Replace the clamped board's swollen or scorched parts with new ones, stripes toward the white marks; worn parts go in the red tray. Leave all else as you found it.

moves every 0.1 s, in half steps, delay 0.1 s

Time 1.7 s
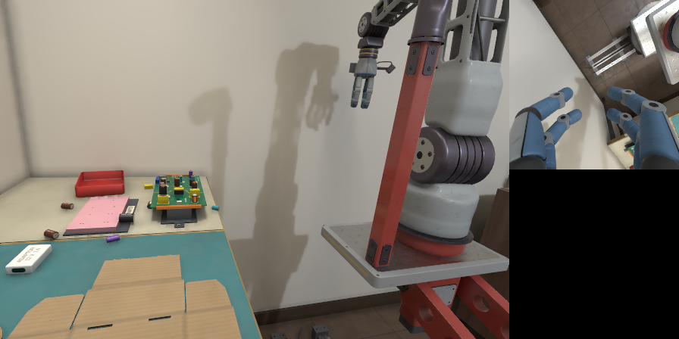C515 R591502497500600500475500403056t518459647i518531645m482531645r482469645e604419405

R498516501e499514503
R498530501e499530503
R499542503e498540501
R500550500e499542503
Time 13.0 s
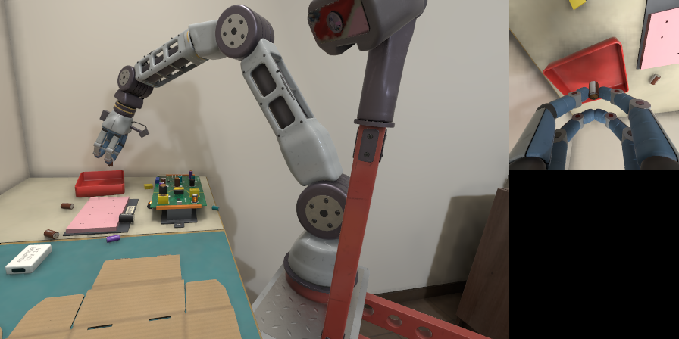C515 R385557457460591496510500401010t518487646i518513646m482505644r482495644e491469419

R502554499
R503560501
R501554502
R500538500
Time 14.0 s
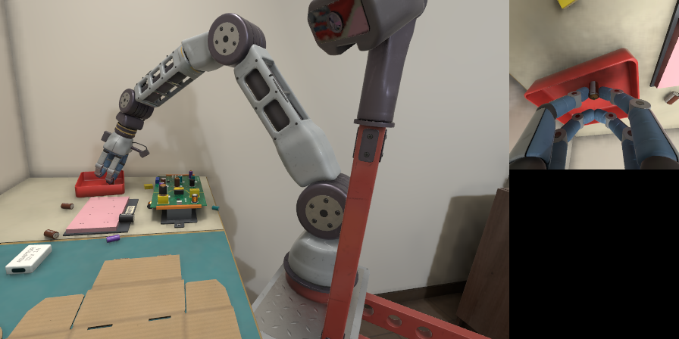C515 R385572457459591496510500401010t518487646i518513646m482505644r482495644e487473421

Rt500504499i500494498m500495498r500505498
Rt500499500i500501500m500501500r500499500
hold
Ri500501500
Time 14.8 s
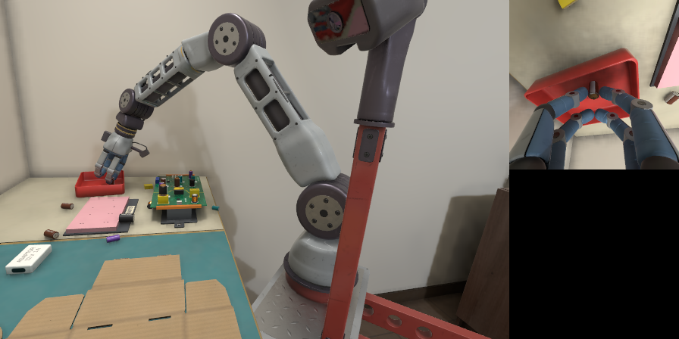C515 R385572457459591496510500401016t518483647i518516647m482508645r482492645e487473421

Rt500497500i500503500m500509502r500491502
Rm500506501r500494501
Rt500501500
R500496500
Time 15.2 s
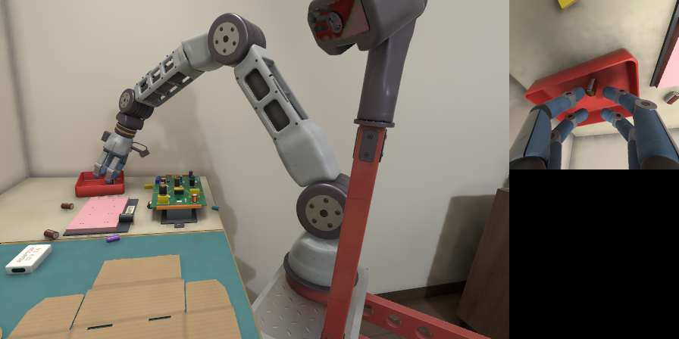C515 R385572457459591496510500401025t518479647i518520647m482518646r482482646e487473421

R500478500m500501500r500499500
R500458500
R500448500
R502450499
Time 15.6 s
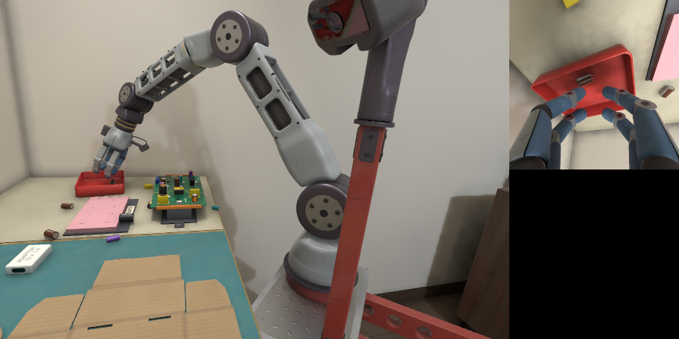C515 R385566457459591496510500401024t518480647i518520647m482519646r482481646e488472420

R503460501
R505474501499502498500
R522486506498508497500
R542492512497518495500
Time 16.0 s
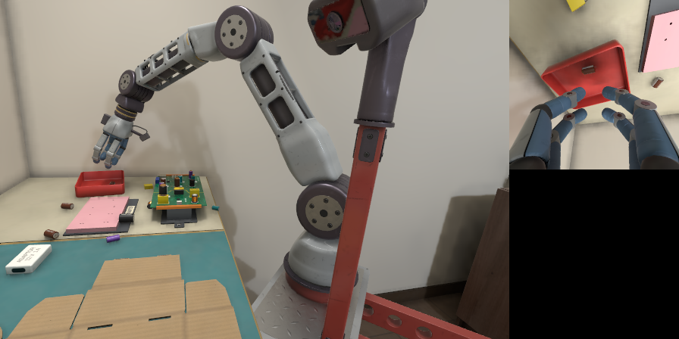C515 R386559457460592496509500400024t518480647i518520647m482519646r482481646e491470419

R572496520497530490500
R596500525495538487500
R614500528494544485500t500501500i500499500m500499500r500501500
R620500531494548485500
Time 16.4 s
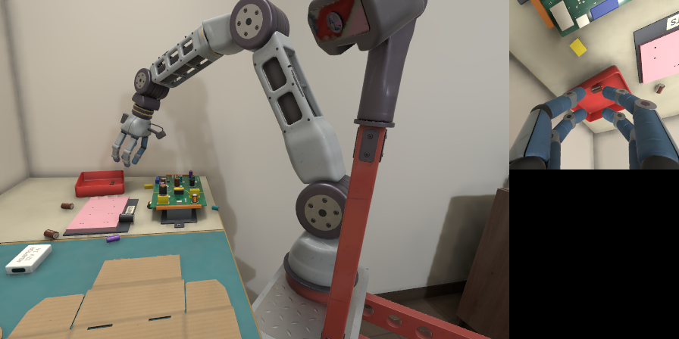C515 R403558462466594501486496401024t518480647i518520647m482519646r482481646e499464417

R620498531496550486500t500504498i500494498m500494498r500506498
R618500531498550485500t500501500i500499500m500499500r500501500
R612500529499548487500t500503499i500496499m500496499r500504499
R601500526501544490500t500507498i500490497m500491497r500509497
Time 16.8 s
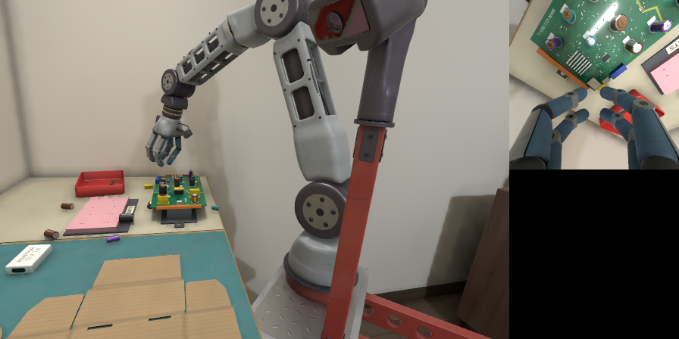C515 R428558468477597509451497413018t518483646i518517646m482516646r482484646e512458414

R579500521500534493500t500499501i500501501m500502501r500498501
R560502516500526493500t500497501
R537508511501516495500
R519512505501508497500m500503501r500497501
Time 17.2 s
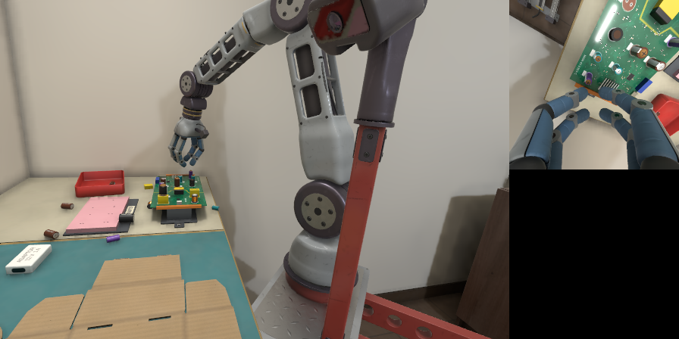C515 R445558473484598514432499427017t518483646i518516646m482516646r482484646e521455411

hold
hold
hold
hold
hold
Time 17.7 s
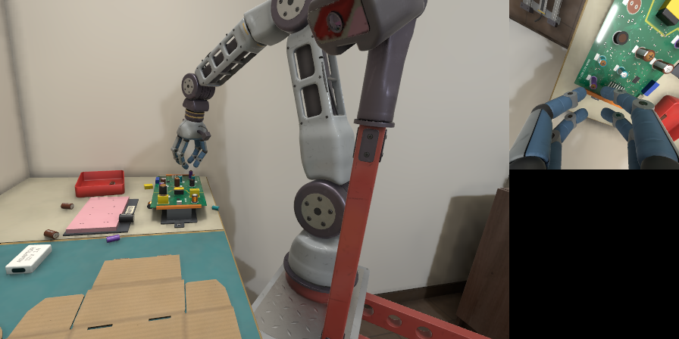C515 R446560473485598514431500428020t518482646i518517647m482518647r482482647e521455411

R500516500
R500528500
R500532500
R500524500
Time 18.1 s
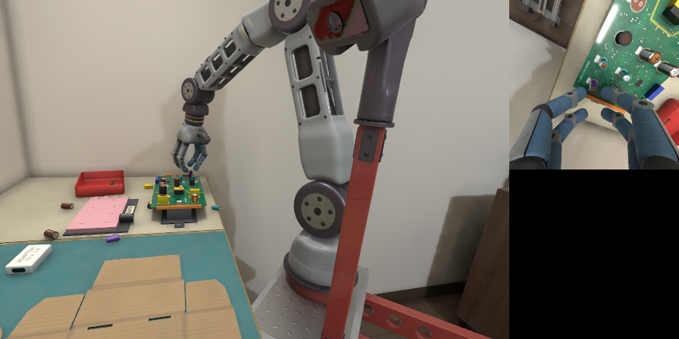C515 R446564473485598514431500428020t518482646i518518647m482518647r482482647e520455412

R500514500
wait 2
Rt500503500i500496500m500497500r500504500
Rt500505500i500495500m500495500r500505500
Ri500494500m500495500r500505500
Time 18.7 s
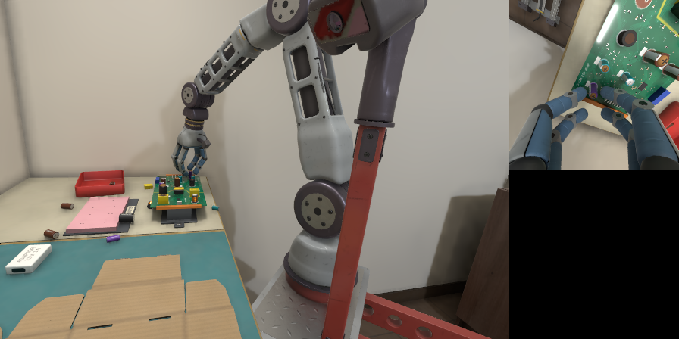C515 R446566473485598514431500428019t518482646i518517647m482518647r482482647e519456413

Rt500505500i500494500m500495500r500505500
Rt500505500i500494500m500495500r500505500
R500502500t500499500i500499500m500495500r500505500
Rm500495500r500505500
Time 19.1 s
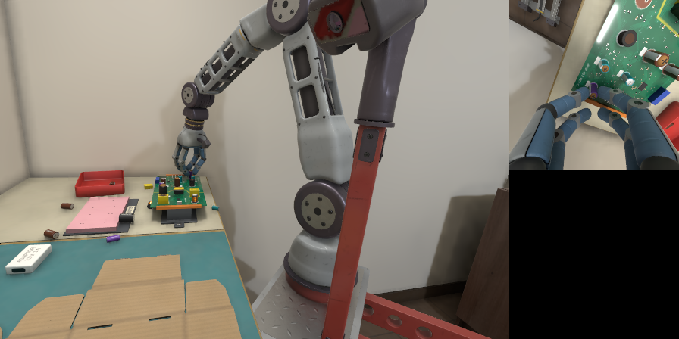C515 R446566473485598514431500428010t518487647i518512648m482512647r482488647e519456413

Rt500499499i500500499m500495500r500505500
Rt500502499i500496498m500499499r500502499
Rt500509497i500487495m500491495r500509495
Rt500515494i500478490m500482490r500517490
Rt500518492i500473486m500477487r500522487
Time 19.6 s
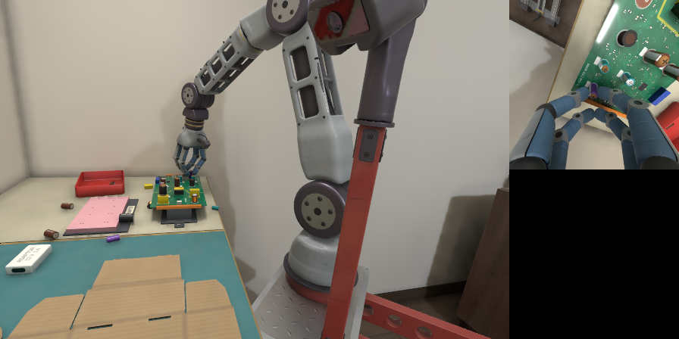C515 R446566473485598514431500428008t518487646i518511647m482506645r482495645e519456413

Rm500479488
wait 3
R500494500
R500486500
R500474500
R497468499
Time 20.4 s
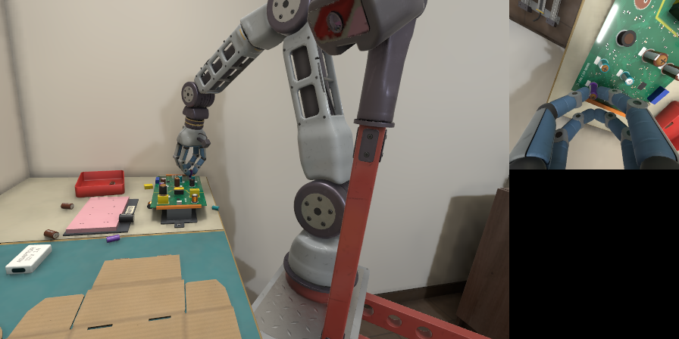C515 R446565473485598514431500428006t518488646i518510646m482505645r482495645e519456413

R483470494500502500500
R464480486500506500500t500512495i500482492m500486493r500514493
R434492474500512500500t500507497i500488495m500492497r500508497
R407500464500516500500
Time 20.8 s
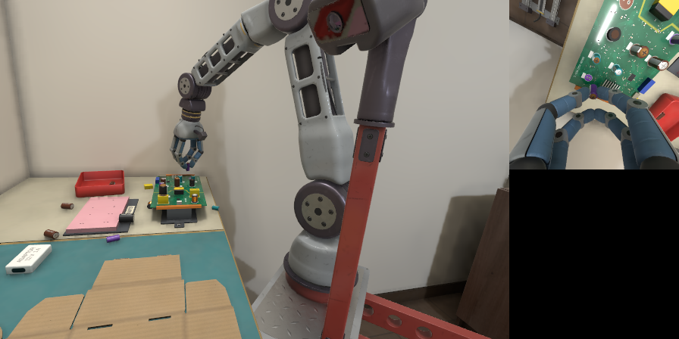C515 R442559472486598515429500429007t518488646i518510647m482505645r482495645e519455411

R388506459500518500500
R381506456500518500500t500508497
R379506453500520500500
R379506453500520500500
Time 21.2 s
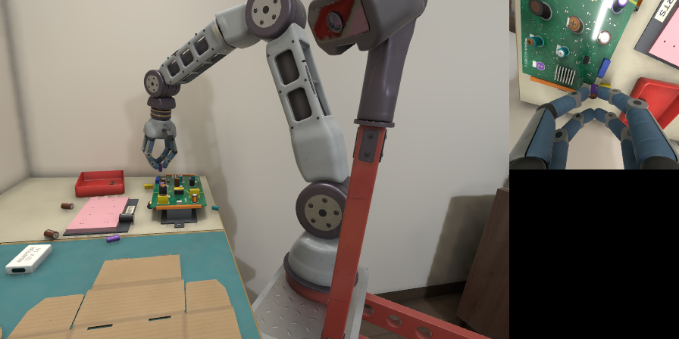C515 R420560463488598516421500439008t518487646i518511647m482506646r482494646e505461413

R381506456500518500500
R388506459501518502500
R407510464501516502500t500510496i500485494m500489495r500511495
R430516472499512503500
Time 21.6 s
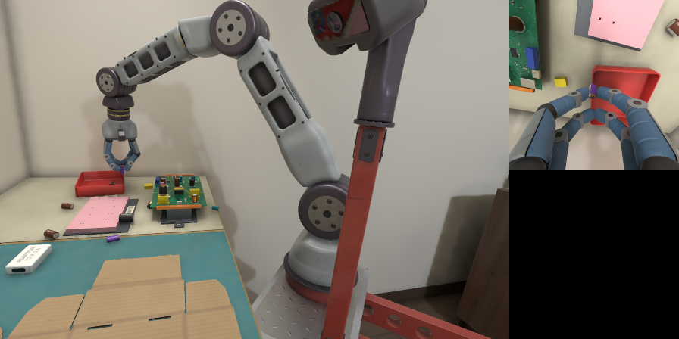C515 R395561454491598518413501451008t518487647i518511647m482506646r482494646e487471412

R456534484t500511495i500484493m500488494r500512494
R480550493501502502500
R493550500
R500536500500500500500
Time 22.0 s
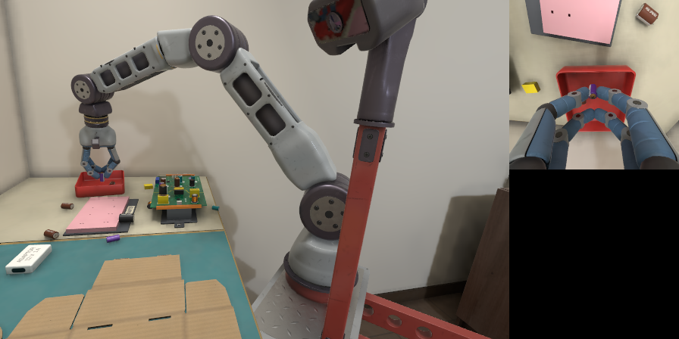C515 R385568450491598519410500456007t518487646i518510647m482506645r482494645e477478412

R500520500
hold
hold
hold
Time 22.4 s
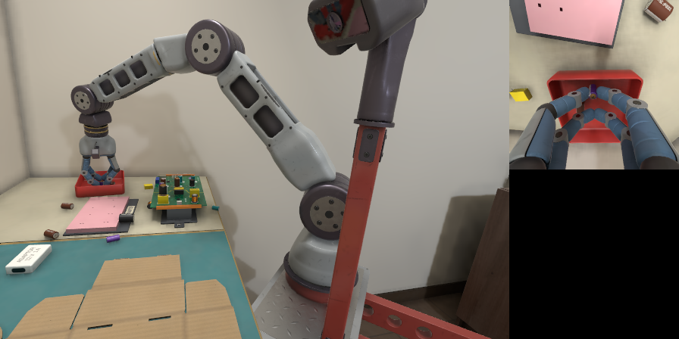C515 R385573450491598519410500456007t518487646i518510647m482506645r482494645e476479412

hold
Rt500508497i500488495m500491496r500509496
Rt500503499i500496499m500497499r500503499
Rt500499500i500501500m500501500r500499500
hold
Rt500499500m500501500r500499500
Rt500499500i500501500
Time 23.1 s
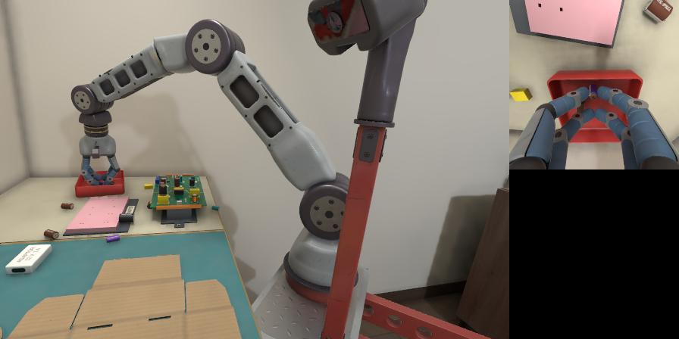C515 R385573450491598519410500456011t518486647i518512647m482507646r482493646e476479412

Rt500497500i500503500m500503500r500497500
Rt500494499i500507499m500508500r500492500
Rt500495499i500506499m500509500r500491500
Rt500498500i500504500m500508501r500492501
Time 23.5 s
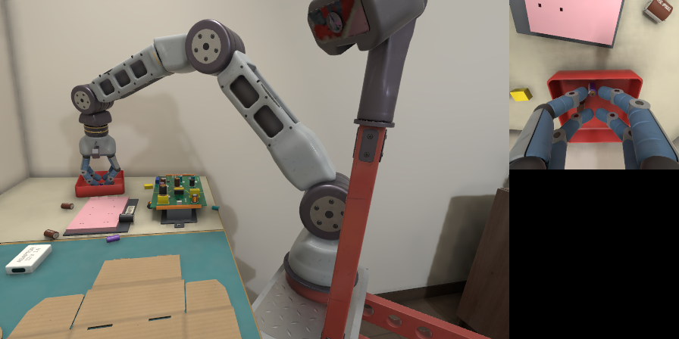C515 R385573450491598519410500456016t518483647i518515647m482510646r482490646e476479412

R500496500t500501501i500501500
R500476500
R502456499
R502446499m500501500r500499500
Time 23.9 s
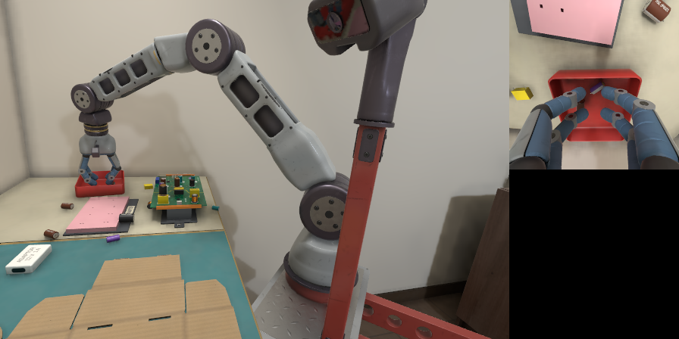C515 R385571450491598519410500456022t518481647i518519647m482517647r482483647e476479412

R500452500
R503462501
R511474503498504501500
R533486509496510500500
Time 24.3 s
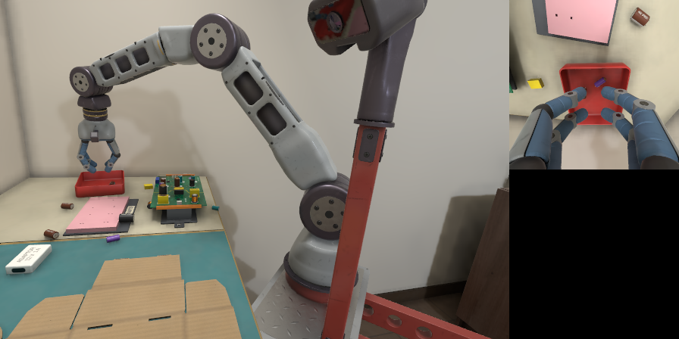C515 R385561449491598519410500456021t518481647i518518647m482518647r482482647e479476412

R560496516493518500500
R592498523491526501500
R616498527488534500500
R628498529488538500500
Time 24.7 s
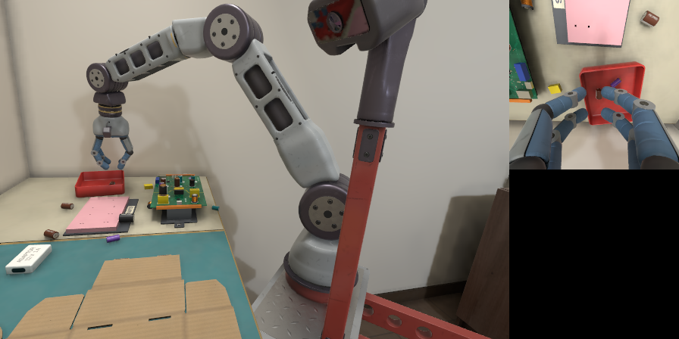C515 R397559452492599515406498467021t518481647i518518647m482518647r482482647e488470412

R631502530487538498500t500501500
R631500530487538498500
R629500531489536497500
R623500528490534494500
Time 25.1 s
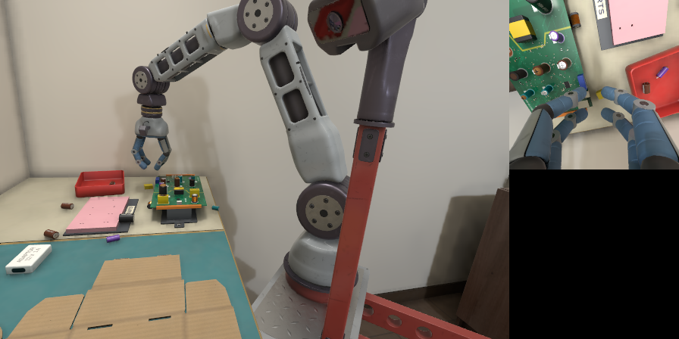C515 R425559459495600508400496495020t518482647i518518647m482518647r482482647e505460413

R613500526490532494500
R591500521491528496500
R567504516494520497500
R538514510498512497500
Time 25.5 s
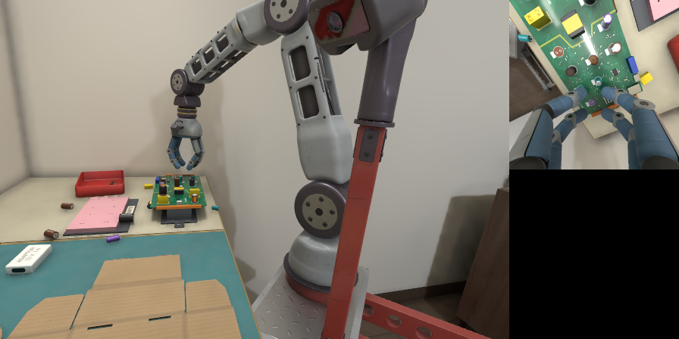C515 R449559464498600501402498518020t518482647i518518647m482518647r482482647e518456412

R519518505
R505514501499502498500
R500506500
R498502501500500500500
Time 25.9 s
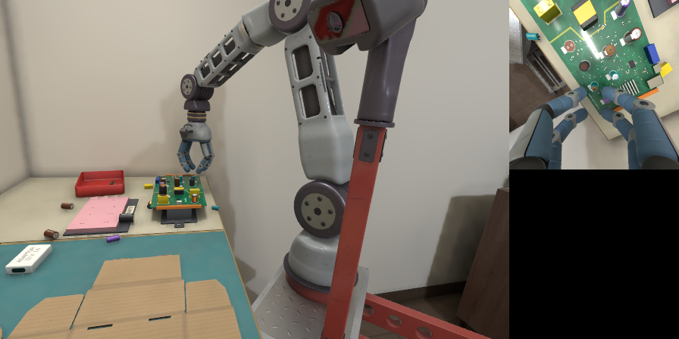C515 R454562465500600500403500524020t518482647i518518647m482518647r482482647e520456412

R500500500
hold
hold
R500514500
R498528501
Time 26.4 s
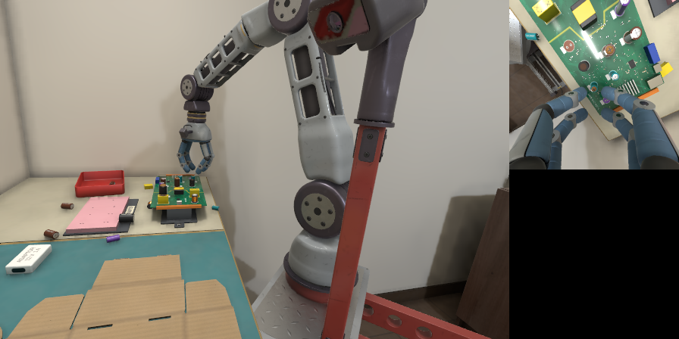C515 R454562465500600500403500524020t518482647i518518647m482518647r482482647e520456413

R498532501
R500526500
R502514499
hold
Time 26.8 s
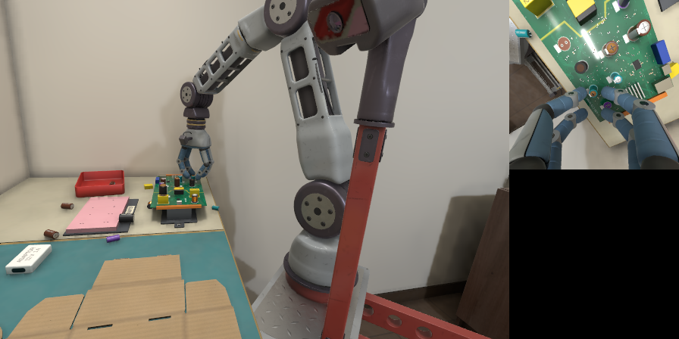C515 R454568465500600500403500524020t518482647i518518647m482518647r482482647e517457414

R500500500
Rt500503500i500498500m500498500r500502500
Rt500506500i500495500m500495500r500505500
Rm500495500r500505500
Rt500506500i500495500m500495500r500505500
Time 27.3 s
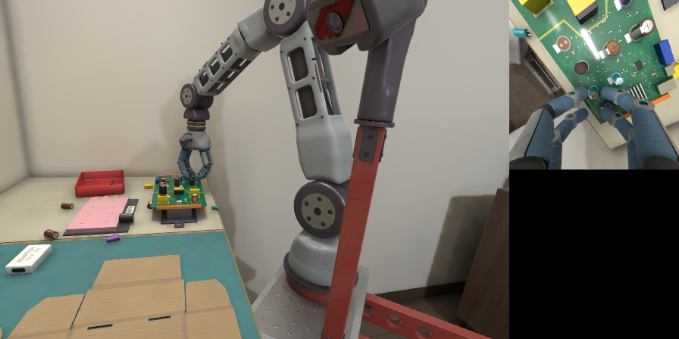C515 R454569465500600500403500524016t518485647i518517647m482517647r482483647e517457415

Rt500501500i500495500m500495500r500505500
Ri500495500m500495500r500505500
Rt500500499i500500499m500494500r500506500
Ri500500499m500494500r500506500
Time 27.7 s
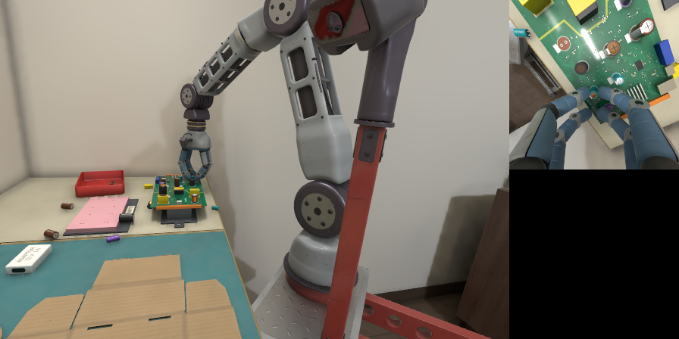C515 R454569465500600500403500524010t518487648i518513647m482511647r482489647e517457414

Rt500502499i500498499m500497500r500503500
Rt500508497i500488496m500492496r500508496
Rt500512496i500483494m500487493r500513493
Rt500509496i500486495m500490494r500510494
Rt500509496
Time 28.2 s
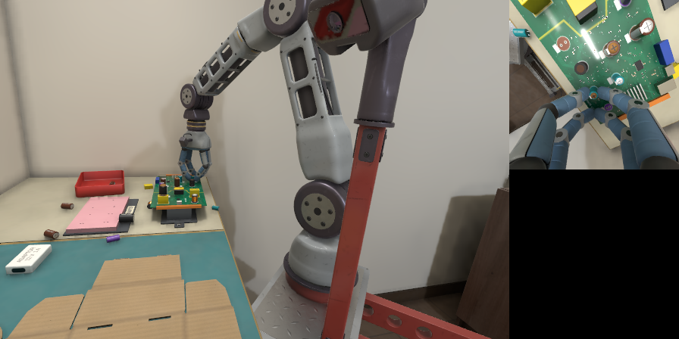C515 R454569465500600500403500524007t519488647i518512647m482506645r482494645e517457415

Rt500510496i500486494m500490495r500510495
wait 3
R500494500
R500486500
R500472500i500485494m500489495r500511495
R500462500t500511495i500483493m500488494r500512494
R500462500t500509496i500487495m500491496r500509496
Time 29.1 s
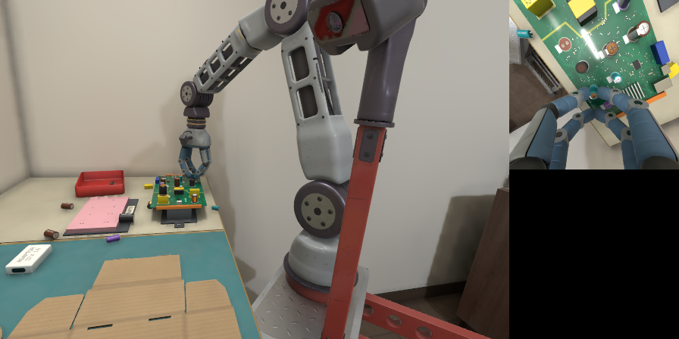C515 R454566465500600500403500524007t519489647i518512647m482506645r482494645e518456414

R500464500
R494470501
R483476498
R454486497
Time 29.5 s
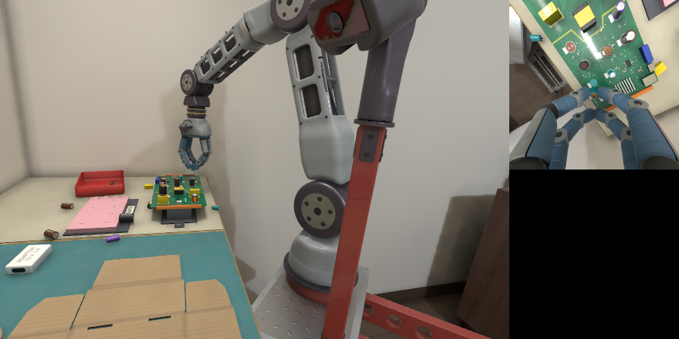C515 R454558465500600500403500524007t519489647i518512647m482506645r482494646e521455412

R425496495
R395502495
R378500493
R370500493i500486494m500490495r500510495
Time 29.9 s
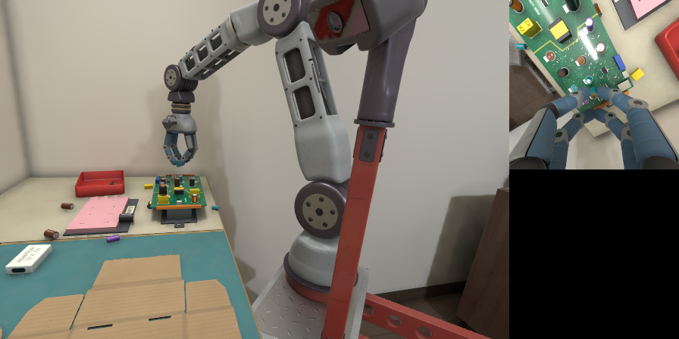C515 R439556465500600500403500524007t519489647i518512647m482506645r482494646e512458415

R370500493t500511495i500483493m500488494r500512494
R369502491t500513494i500481491m500485492r500515492
R369502491t500515493i500478489m500483491r500517491
R373500493t500516493i500476488m500481490r500519490
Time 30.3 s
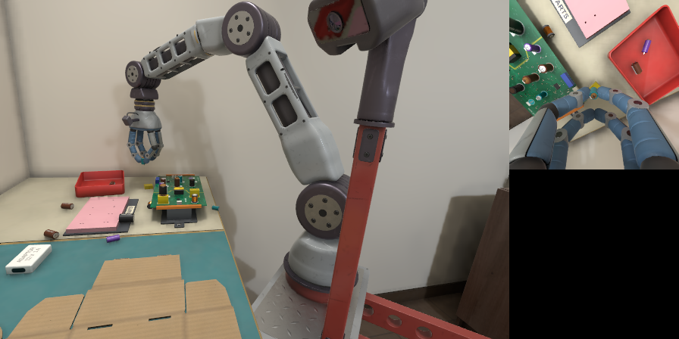C515 R411556463501600500403501524007t519489647i518511647m482506645r482495645e492469420

R378500493t500517491i500474486m500479488r500521488
R395502495
R418506495
R448512498t500517492
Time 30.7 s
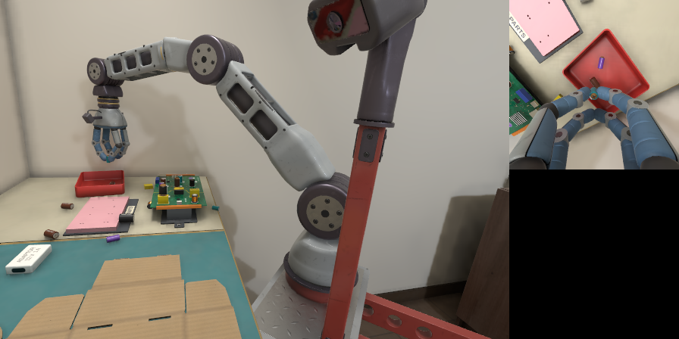C515 R386557461501600500403501524006t519489646i518511647m482505645r482495645e473486424

R472524500t500514494i500478490m500482491r500518491
R491532501t500509496i500485493m500489495r500511495
R497538499t500508497i500487495m500492496r500508496
R500550500
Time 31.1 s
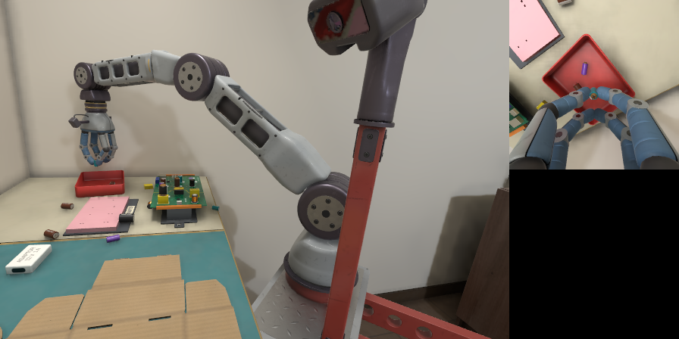C515 R379561461500600500403500524006t519489647i518511647m482505645r482495645e466494425

R501562502
R501556502m500491496r500509496
R500538500
R500520500
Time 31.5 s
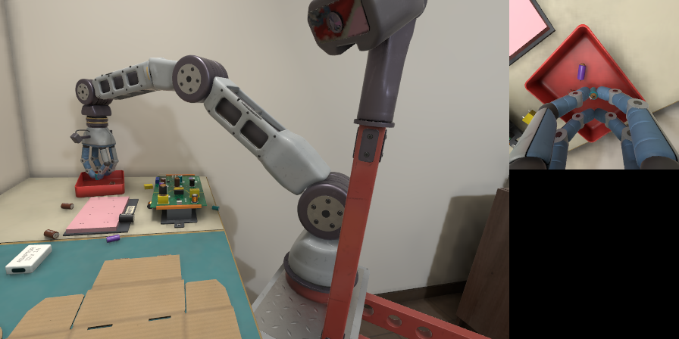C515 R379573461500600500403500524007t519488647i518511647m482506645r482494645e465495425

hold
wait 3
Rt500507497i500490496m500493497r500507497
Rt500502499i500497499m500498499r500502499
Rt500499500i500501500m500501500r500499500
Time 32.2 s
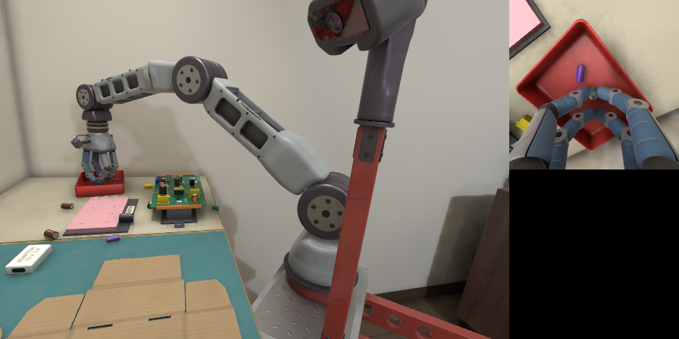C515 R379575461500600500403500524007t519488647i518511647m482506645r482494645e465496425

hold
Rt500499500i500501500m500501500r500499500
Rt500499500m500501500r500499500
Rt500497500i500503500m500503500r500497500
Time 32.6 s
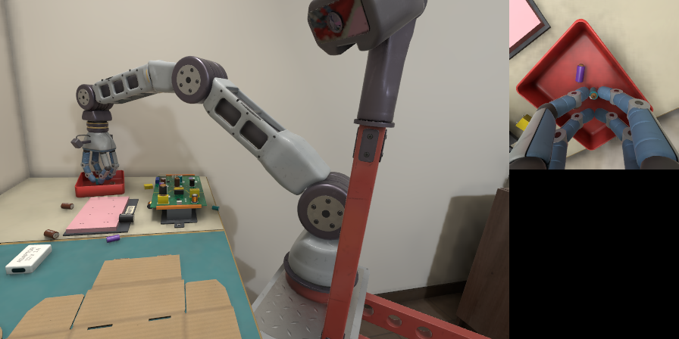C515 R379575461500600500403500524011t519486647i518513647m482508646r482492646e465496425

Rt500494499i500506499m500508500r500491500
Rt500495500i500505500m500509501
Rt500498500i500503500r500492501
R500496500i500501500
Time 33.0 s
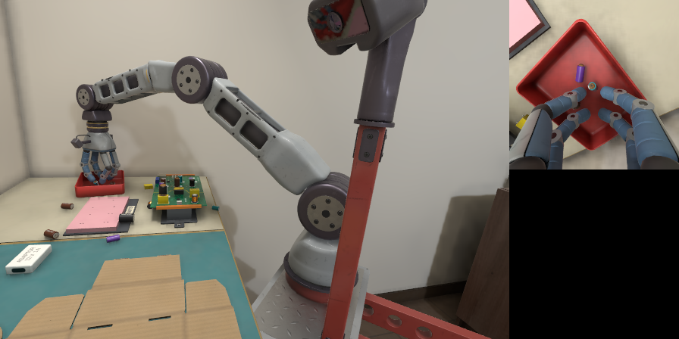C515 R379575461500600500403500524021t519481647i518518647m482515646r482485646e465496425

R500478500m500502501
R500456500m500502500
R500442500
R500442500
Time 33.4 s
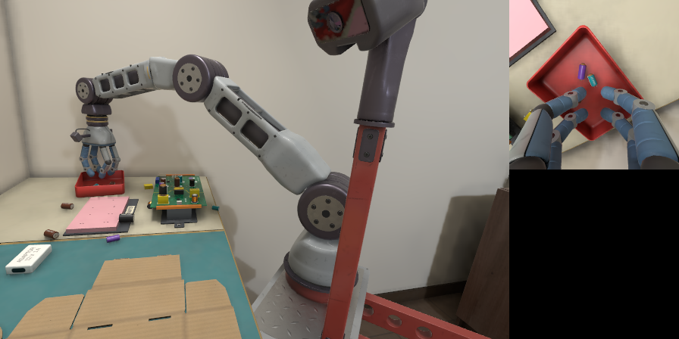C515 R379569461500600500403500524021t519482647i518518647m482518647r482482647e466495425

R500454500
R503468498
R518476499
R538478498
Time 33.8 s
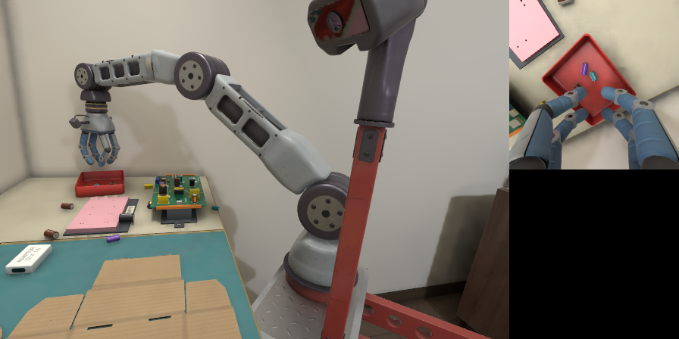C515 R379560460500600500403500524021t519482647i518518647m482518647r482482647e467493424

R571486495
R602494491r500499500
R622498491
R629500491
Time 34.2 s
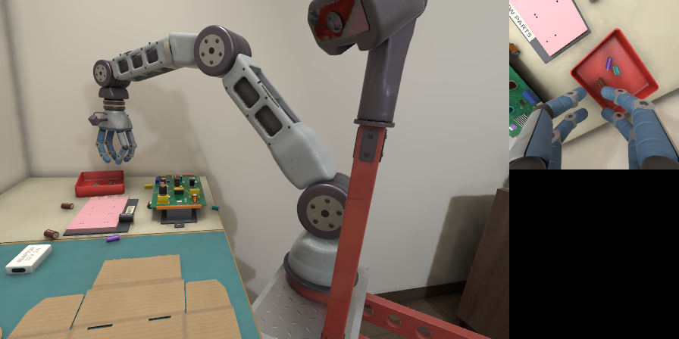C515 R396558459499600500403499524021t519482647i518518647m482518647r482482647e479480422

R631500490
R631500490t500499500i500501500m500501500r500499500
R629500491
R629500491
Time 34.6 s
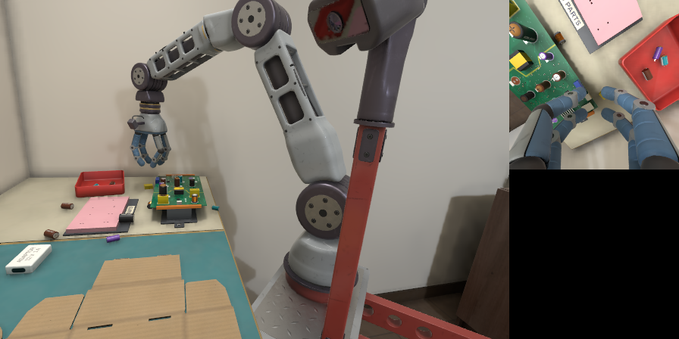C515 R424558458499600500403499524021t519481647i518519647m482519647r482481647e500464416

R622502491
R613502491
R589506494
R564510495
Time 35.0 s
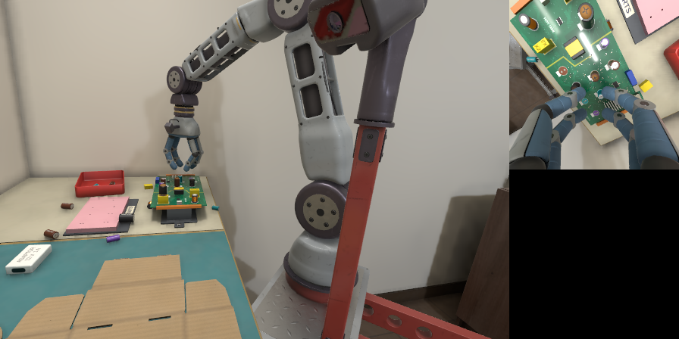C515 R449558456499600500403499524022t519481647i518519647m482519647r482481647e519455409

R536520498
R515524498
R503518501
hold
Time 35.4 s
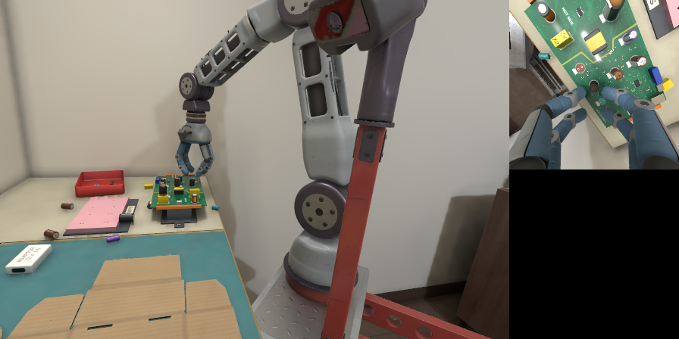C515 R456562455500600500403500524022t519481647i518519647m482519647r482481647e524454407

hold
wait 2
R500514500
R498528501
R498532501
